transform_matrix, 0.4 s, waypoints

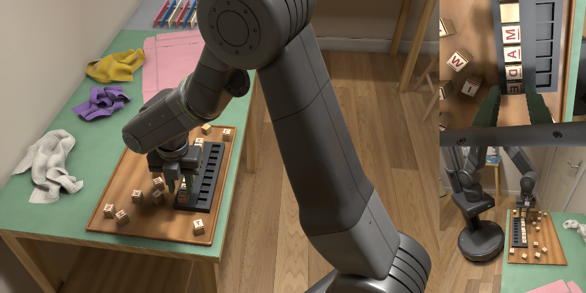R 504 102 866, 0 0 -100, -69 -72 0, 32. Base. Camera -50 338 1552, 61 -39 -69, -58 -82 -5
matrix: 0.723 -0.691 0.002 0.504 -0.691 -0.723 -0.005 0.102 0.004 0.002 -1.000 0.866; gripper: 0.032
base: 0.000 0.000 0.000

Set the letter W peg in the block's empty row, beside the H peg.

matrix: 0.955 -0.295 0.002 0.558 -0.295 -0.955 -0.004 0.119 0.003 0.004 -1.000 0.868
